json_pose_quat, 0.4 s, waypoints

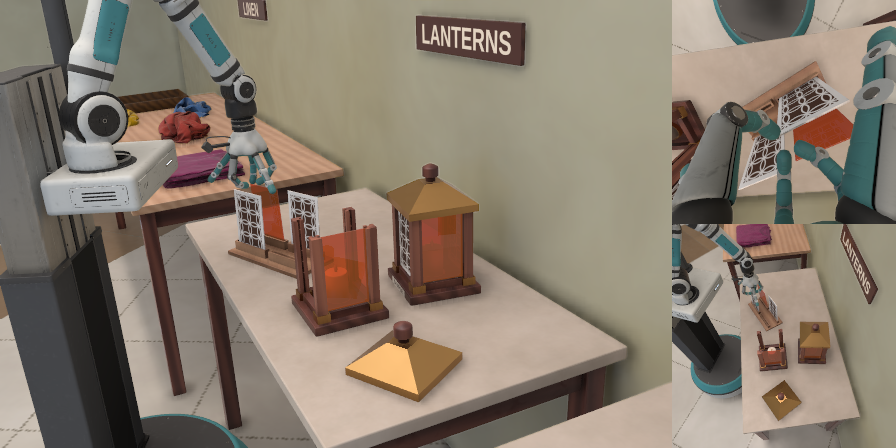R 339 243 213, 2 0 -100, 59 81 1, 24, tips 0 -20 133, 113 -37 129, 12 16 133, -12 16 133, -113 -37 129. Base. Camera 663 -1412 730, -6 93 -36, 100 4 -7
{"arm": {"position": [0.339, 0.243, 0.213], "rotation": [0.008, 0.311, 0.950, 0.000], "gripper": 0.024, "thumb": [0.000, -0.020, 0.133], "index": [0.113, -0.037, 0.129], "middle": [0.012, 0.016, 0.133], "ring": [-0.012, 0.016, 0.133], "little": [-0.113, -0.037, 0.129]}, "base": [0.000, 0.000, 0.000]}

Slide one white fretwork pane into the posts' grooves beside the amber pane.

{"arm": {"position": [0.318, 0.272, 0.193], "rotation": [0.000, 0.346, 0.938, 0.000], "middle": [0.011, 0.016, 0.133], "ring": [-0.011, 0.016, 0.132], "little": [-0.112, -0.037, 0.129]}}
